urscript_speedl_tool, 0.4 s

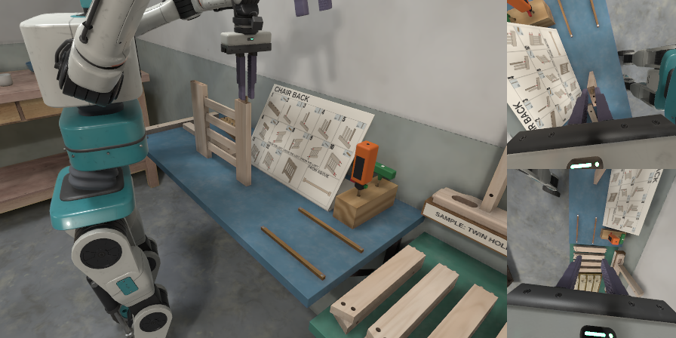R 109 23 651, 22 97 -6, 80 -14 58, 48. L -18 261 906, 0 100 1, -89 0 -46, 17. Base. Camera 563, 0 49 87, 100 -1 0

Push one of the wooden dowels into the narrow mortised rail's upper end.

speedl(in_tool([0.000, 0.000, 0.000, 0.00, 0.00, 0.00]), a=5) # right
rq_move(160) # right
speedl(in_tool([-0.001, 0.000, -0.035, 0.00, 0.00, 0.00]), a=5) # left
rq_move(221) # left
set_base([0.000, 0.000, 0.000])
